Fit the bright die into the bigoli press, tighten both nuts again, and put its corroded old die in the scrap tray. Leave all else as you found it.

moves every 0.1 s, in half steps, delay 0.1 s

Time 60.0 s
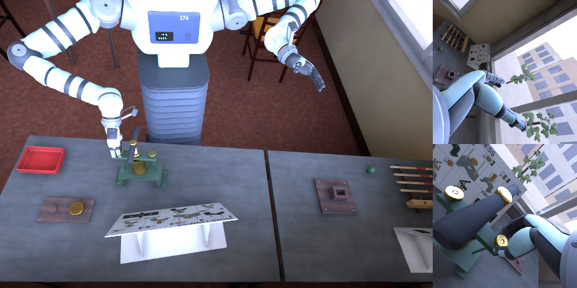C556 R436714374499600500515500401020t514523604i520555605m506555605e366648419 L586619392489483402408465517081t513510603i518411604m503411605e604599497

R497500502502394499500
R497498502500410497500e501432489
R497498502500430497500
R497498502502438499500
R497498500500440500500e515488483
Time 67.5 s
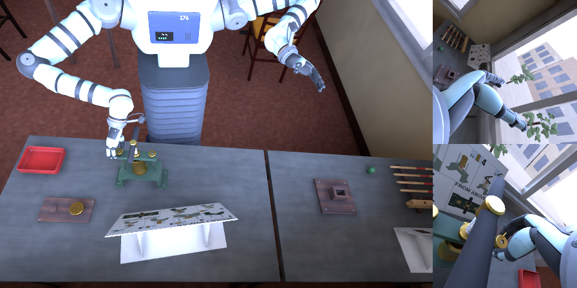C556 R436714374502600500464501407031t513517605i520561605m505561605e374653413 L586619392489483402408465517081t513510603i518411604m503411605e604599497

hold
R498496504501506502500
hold
hold
Rt500506500i500496500m500495500
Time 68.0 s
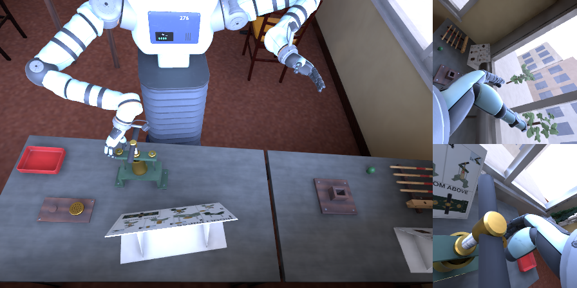C556 R436714374501600500435500424031t513517605i520561605m505561605e380655410 L586619392489483402408465517081t513510603i518411604m503411605e604600497

hold
R500500503t500506500i500496500m500495500
Rt500501500i500496500m500496500
R498498501t500502499i500501500m500499499
Rt501509497i500497499m500496498
Rt502516495i499495498m500494497
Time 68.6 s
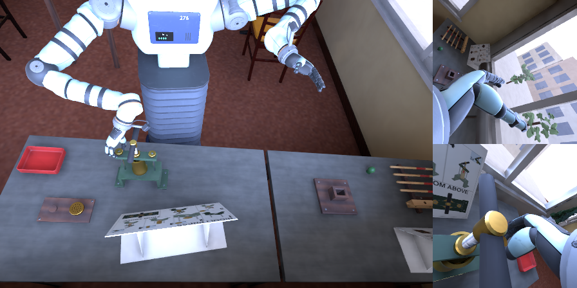C556 R436714374500600500436500424022t513522604i520557605m506556605e380655410 L586619392489483402408465517081t513510603i518411604m503411605e604600497

Rt502519494i499492498m499492497
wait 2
R498496501500484500500m500492497
R498496501500456500500
R496498501500430500500t501517495
R496498501500410500500e439466539
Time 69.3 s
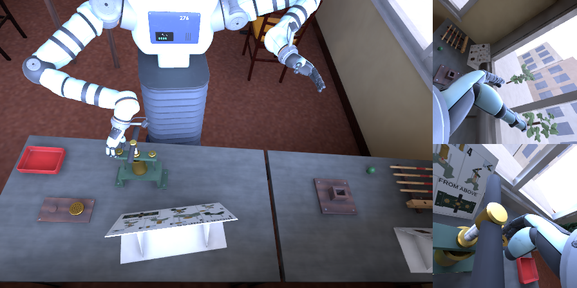C556 R436714374500600500454500411020t513523604i520555605m505555605e377655412 L586619392489483402408465517081t513510603i518411604m503411605e604600497

R497498502500398500500
R498498501500392500500
R498498501502392499500
R497498502503394498500e476436514
R497498502500404497500t499516495e496432495
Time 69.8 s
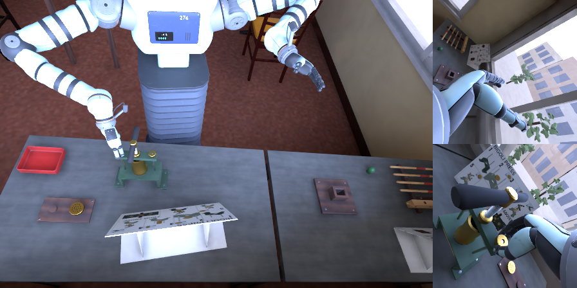C556 R436714374499600501548502412020t514524604i520556605m505556605e363643421 L586619392489483402408465517081t513510603i518411604m503411605e604599497

R498496501500422497500
R498496501500438497500
R497498500502442499500
R497498500500434500500e508518491
R498498501500424500500t498515495
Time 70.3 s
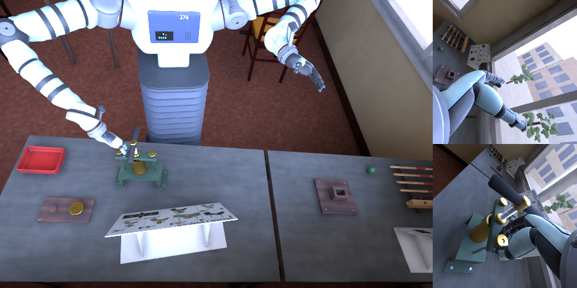C556 R436714374499600500593501463020t514524604i520556605m505556605e365629417 L586619392489483402408465517081t513510603i518411604m503411605e604598497

R498498501502416499500
R498496501503404498500
R498496501502398499500
R501496502502396499500
R501496502501394502500
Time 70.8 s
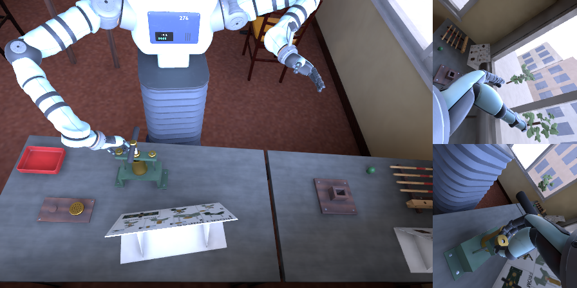C556 R436714374500600500588500547020t513524604i520556605m505557605e371641412 L586619391489483402408465517081t513510603i518411604m503411605e604600497

R500496503501392502500e580508449
R500496503501392502500t498515496
R500496503500394500500
R500496503498394501500
R500496503500394503500
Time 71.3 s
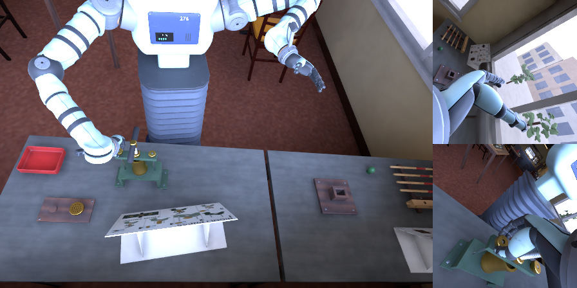C556 R436714374501600500507500600020t512524604i520555605m505556605e390644401 L586619391489483402408465517081t513510603i518411604m503411605e604600497

R500496503500394503500e547492483
R500496503498392501500
R500496503500394503500
R498498504501394502500
R498496504500394500500
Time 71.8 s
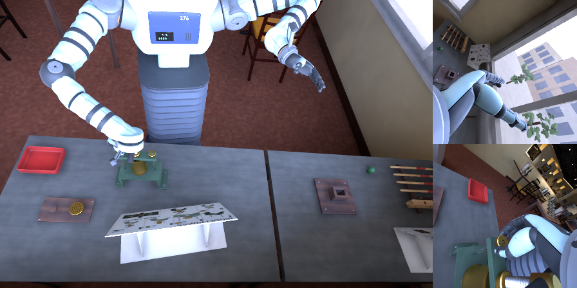C556 R436714374500600500419500559020t511523604i520555605m505556605e399644398 L586619392489483402408465517081t513510603i518411604m503411605e604600497

R498496504498394501500
R498498504498400501500
R498496504500414500500
R497496502500436500500
R497496502498468501500
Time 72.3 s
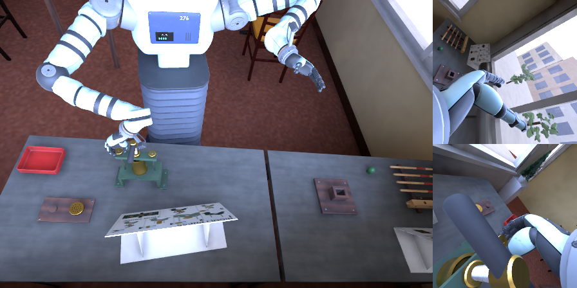C556 R436714374501600500402501479020t512523604i520555605m505556605e392651402 L586619392489483402408465517081t513510603i518411604m503411605e604600497

R497496502
Rt500517495
hold
Rt500510497i499496499m500495498
Rt500502500i500499500m500499500
Rt500499500i500501500m500501500
Rt500499500i500502500m500502500
Rt500499500i500503500m500502500
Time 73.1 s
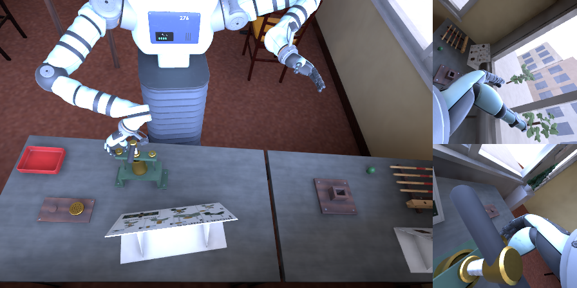C556 R436713374500600500406500466023t512521605i520556605m505557605e389654404 L586619392489483402408465517081t513510603i518411604m503411605e604600497

Rt500498500i500503500m500503500
Rt499497500i500503500
Ri500501500
Rt500498500i500501500m500501500
Ri500501500
hold
Ri500501500m500501500
R500498503500510500500
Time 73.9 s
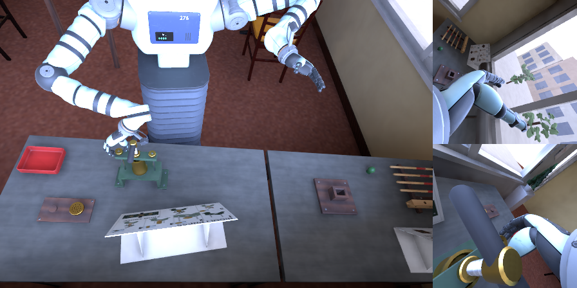C556 R436713374500600500406500466030t512517605i520560605m505560605e389654404 L586619392489483402408465517081t513510603i518411604m503411605e604600497

R500498503500538500500
R498498501500566500500
R497496500500588500500
R498496501500600500500
R498496501500604500500
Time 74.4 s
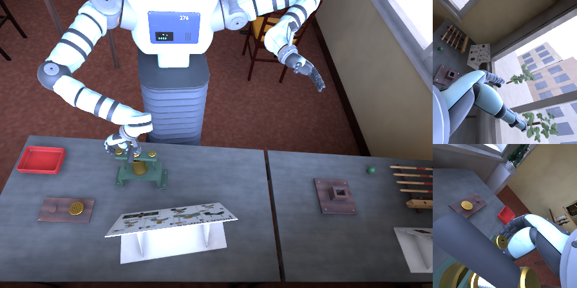C556 R436714374500600500401500511031t512517605i520561605m505561605e396647399 L586619392489483402408465517081t513510603i518411604m503411605e604599497

R498496501500604500500
R498496501499604498500
R497496502499604498500
R497496502500604497500
R496496501500604497500
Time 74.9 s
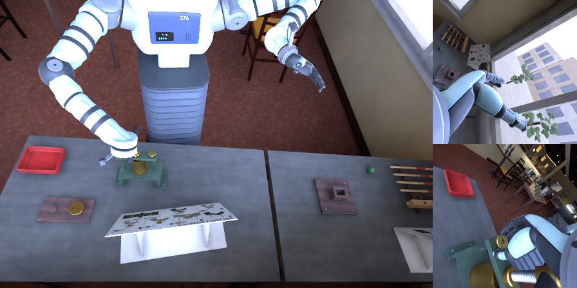C556 R436714374499600499448500585031t512517605i520561605m505561605e399642397 L586619392489483402408465517081t513510603i518411604m503411605e604600497

R496498501499604498500
R497498502500604500500
R498498504500604497500
R497498502499604498500
R497498502499604498500
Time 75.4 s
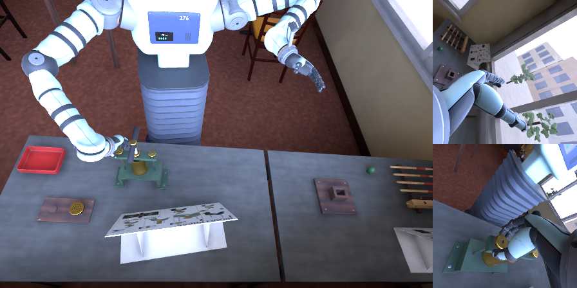C556 R436714374499600500553500585031t512517605i520561605m505561605e384642404 L586619392489483402408465517081t513510603i518411604m503411605e604600497

R497498502499604498500e431480548
R497498502499604498500
R498498504496600498500
R498498504497592500500e467456529
R500498503497586500500
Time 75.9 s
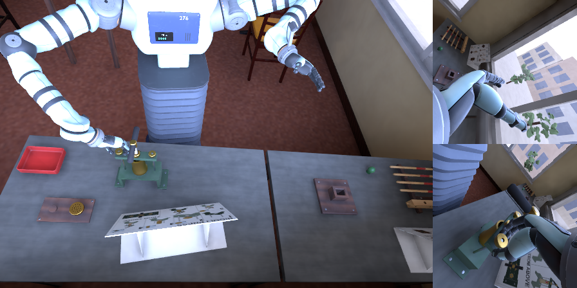C556 R435714374499600501600501502031t512517605i520561605m505561605e367636416 L586619392489483402408465517081t513510603i518411604m503411605e604600497

R501496504496572498500
R503496507498556497500
R503496507500548497500
R501496504500550500500e477550526
R498496504500566500500 Le500500500
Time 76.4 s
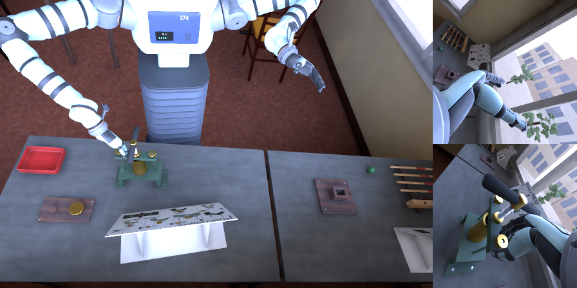C556 R436714374500600501581501441032t512517605i520561605m505561605e364629418 L586619392489483402408465517081t513510603i518411604m503411605e604599497

R497498502498588501500
R500498500497602500500
R502494499497606500500
R503496500498608501500
R501498502497606502500e563550454
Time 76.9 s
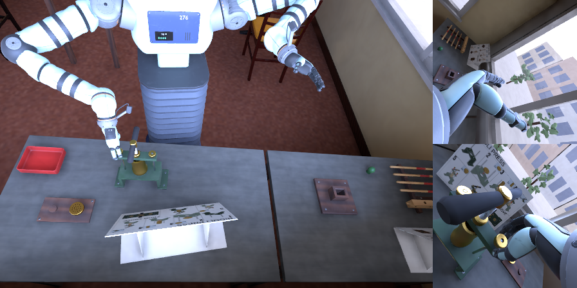C556 R435714374501600501512501401032t512517605i520561605m505561605e365645419 L586618392489483402408465517081t513510603i518411604m503411605e604599497

R500498503498596504500
R500496503500580503500
R500496503500552503500
R500496503500522503500
R498498504
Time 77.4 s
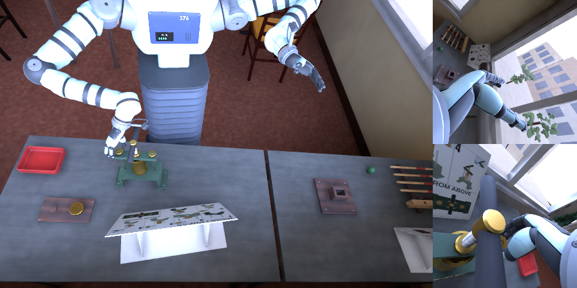C556 R436714374501600499437500422032t512517605i520561605m505561605e379654410 L586619391489483402408465517081t513510603i518411604m503411605e604600497

R498498504501500502500
hold
Rt501503499
Rt501507499i500496500m500495500
R498498501
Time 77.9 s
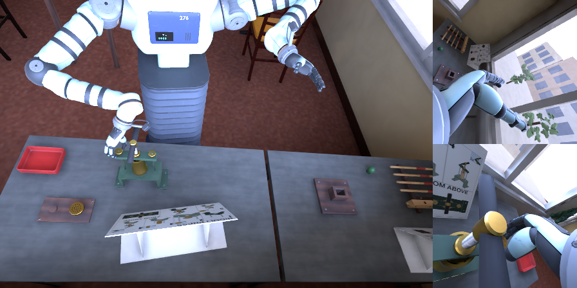C556 R436713374500600500436500423031t512518605i520561605m505561605e380654409 L586619392489483402408465517081t513510603i518411604m503411605e604600497

Rt500504500i500496500m500495500
R498498501t500498500i500496500m500495500
Rt500499500i500500501m501500500
Rt501507499i499498500m500498499
Rt501515496i499495498m500495497
Rt501513497i499495498m500495498
Rt501512497m500495498
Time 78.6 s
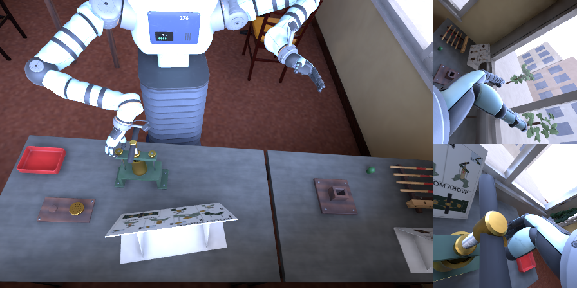C556 R436714374500600500436500423021t512522604i520556605m505555604e380654409 L586619392489483402408465517081t513510603i518411604m503411605e604600497

Rt501513497i499495499
R498496501500482500500t501514496i499494498m500493498
R498496501500454500500i499493498
R497498500500428500500t502516496m500492498
R498498501502408499500t502517495i500492498e437464540
R498496501502396499500
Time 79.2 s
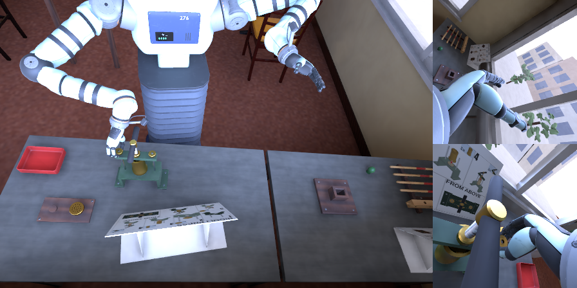C556 R436714374500600500455500411020t512522604i519555605m505555605e374653414 L586619392489483402408465517081t513510603i518411604m503411605e604600497

R498498501499392498500t501517495
R498498501500392497500
R498498504502392499500
R498498504500406497500e499436493
R500498503500428497500
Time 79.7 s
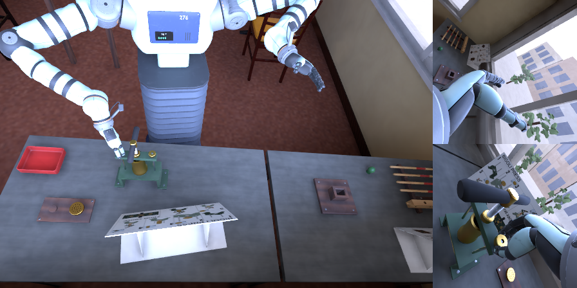C556 R436714374499600501559501419020t513523604i521556605m505555605e362639422 L586619392489483402408465517081t513510603i518411604m503411605e604599497

R498498504502440499500
R497498502500444500500
R497498500500436500500e507522492
R498498501501424502500 Le499498498
R498498504502414499500
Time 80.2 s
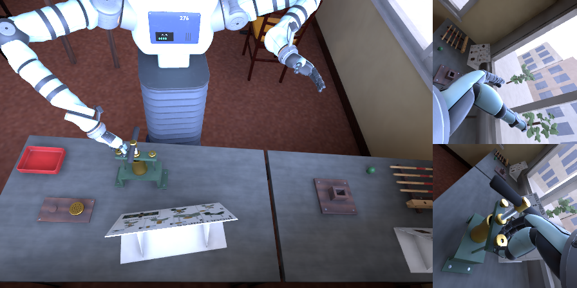C556 R436714374499600500595501469020t513523604i521556605m506554605e365631418 L586619392489483402408465517081t513510603i518411604m503411605e604600497

R498498504502404499500
R498498504502398499500
R500498503500394500500
R500498503500394500500t503515495m499491496
R498496504500394503500
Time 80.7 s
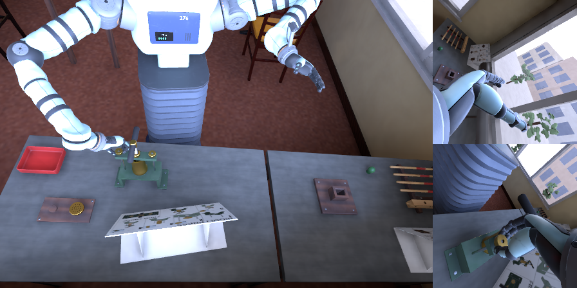C556 R436713374501600500582499557020t512524604i521556605m505555605e375642410 L586619391489483402408465517081t513510603i518411604m503411605e604600497

R497496502500396503500e576502457
R497498502500396503500
R497496502498394501500
R497496502498394501500
R497496502498396501500e543492483
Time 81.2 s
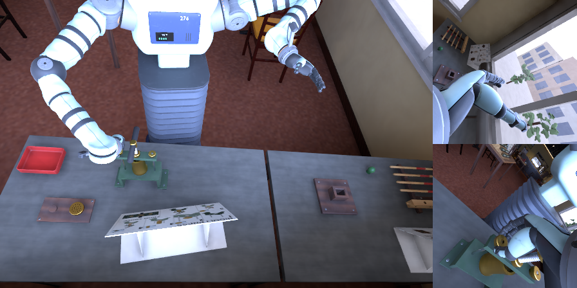C556 R436713374501600500506499600020t513523604i521556605m504554605e393644400 L586619391489483402408465517081t513510603i518411604m503411605e604600497

R496496501498396501500
R496496501498396501500
R496496501498396501500
R496496501498396501500
R497498500500396500500
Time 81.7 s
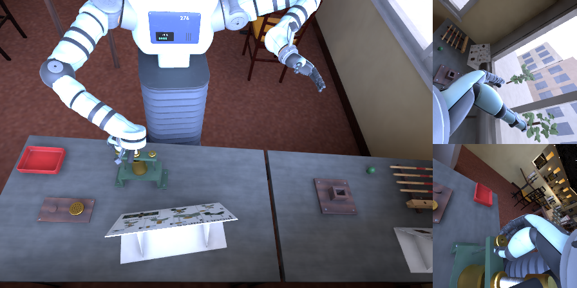C556 R436713374500600500413500550020t513523604i521556605m504554605e399644398 L586619392489483402408465517081t513510603i518411604m503411605e604600497

R497498500500402500500
R497496500500418500500
R497496500498440501500
R497496500498470501500t501517495i498492498m501493497
hold
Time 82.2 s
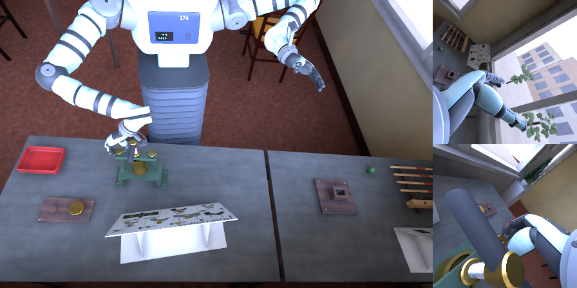C556 R436713374500600500405500469020t513522604i520555605m504554605e390653403 L586619392489483402408465517081t513510603i518411604m503411605e604600497

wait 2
Rt501511498i499496499m500496499
Rt500502500i500499500m500499500
Rt500499500i500501500m500501500
Rt500499500i500502500m500501500
Rt501499500i500502500m500502500
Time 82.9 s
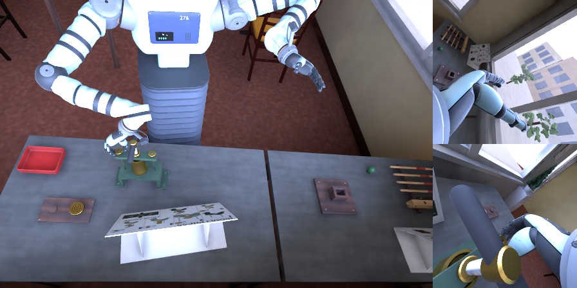C556 R436713374499600500406499465022t512520605i520556605m505555605e390653404 L586619392489483402408465517081t513510603i518411604m503411605e604600497

Rt501498500i500503500m500503500
Rt501497499i500503500m500504499
Ri500503500
Rt500499500m500503500
hold
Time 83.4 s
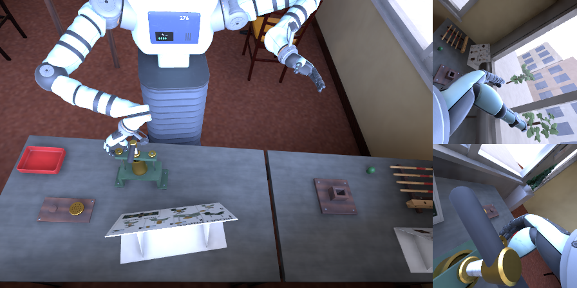C556 R436713374499600500406499466030t512517604i520559605m505559605e390653403 L586619392489483402408465517081t513510603i518411604m503411605e604600497

hold
hold
R500498503500510500500
R500498503500536500500
R498498501502564499500i500501500
R498498501499588498500
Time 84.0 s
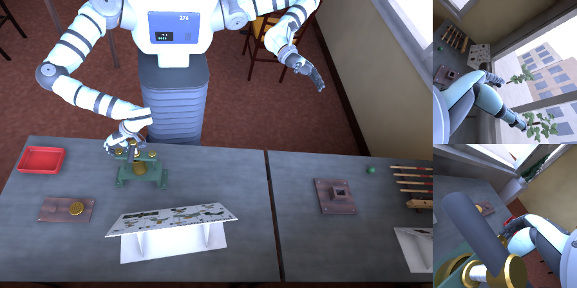C556 R436713374499600500402499478031t512517604i520560605m505561605e392651402 L586619392489483402408465517081t513510603i518411604m503411605e604600497

R498496501500600500500
R498496501500604500500
R498496501500606500500
R497496502500604500500
R497496502499604498500
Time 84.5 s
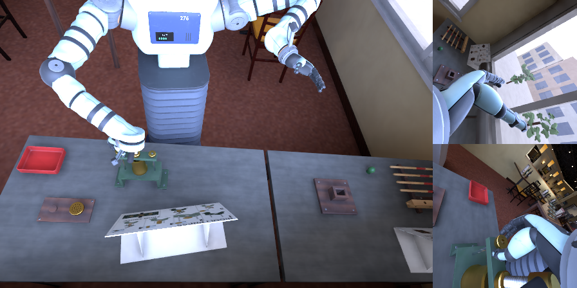C556 R436713374499600500432500573032t512517604i520561605m505561605e400642397 L586619392489483402408465517081t513510603i518411604m503411605e604600497

R497498502500604497500
R497498502500604497500
R497498502499604498500
R497498502500604500500
R497498502500604497500
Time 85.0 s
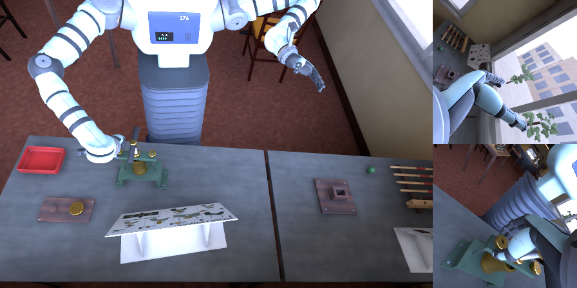C556 R436713374499600500525500597032t512517604i520561605m505561605e391642400 L586619392489483402408465517081t513510603i518411604m503411605e604600497

R497498502499604498500
R497498502499604498500
R497498502499604498500e431480548
R497498502499604498500
R498498504497600500500
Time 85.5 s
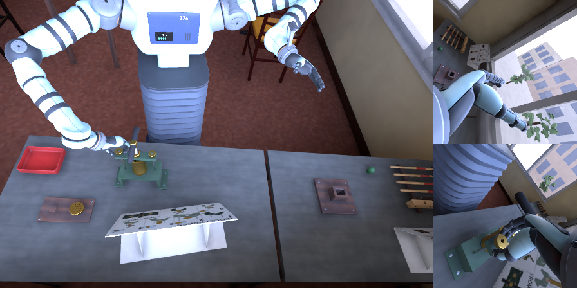C556 R436713374499600501595501530032t512517604i520561605m505561605e372639411 L586619392489483402408465517081t513510603i518411604m503411605e604600497

R498496504497594500500e468454528
R500498503496588498500
R501496504496570498500
R505494509499552498500
R503496507499548498500e484524518
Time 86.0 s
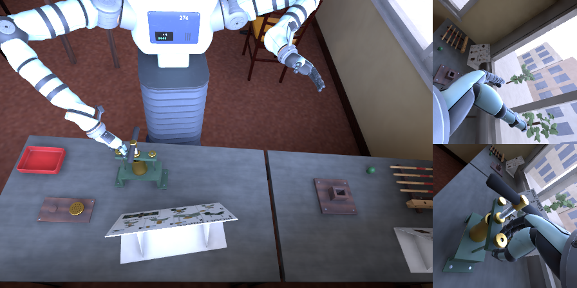C556 R435713374499600501588501452032t512517604i520561605m505561605e366627416 L586619392489483402408465517081t513510603i518411604m503411605e604599497

R501498504499550498500e474552528 Le500498500
R497498502500564500500
R497498502498588501500
R500494500497602500500
R503496500497606500500
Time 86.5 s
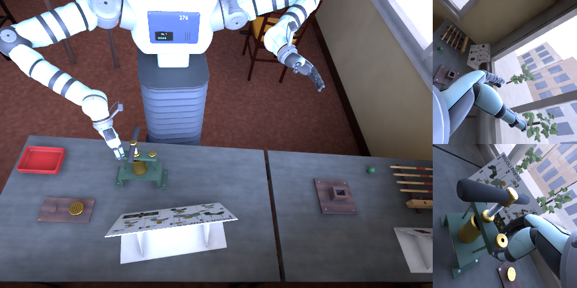C556 R435714374499600502550502413032t512517604i520561605m505561605e362638421 L586618392489483402408465517081t513510603i518411604m503411605e604599497

R501498502498606501500
R500498503498606501500
R501496504500596503500e566538455
R501496504500580503500
R501496504500554503500
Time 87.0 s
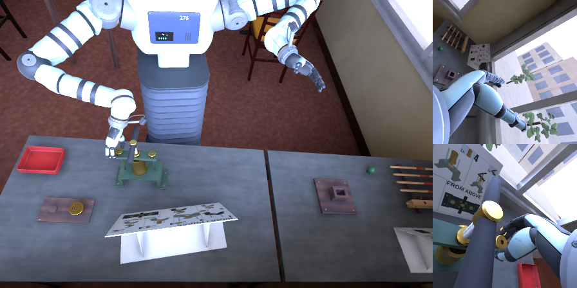C556 R436713374502600500449501414032t512517604i520561605m505561605e374651412 L586619392489483402408465517081t513510603i518411604m503411605e604599497

R500496503501522504500
hold
hold
R498498504500500500500
hold
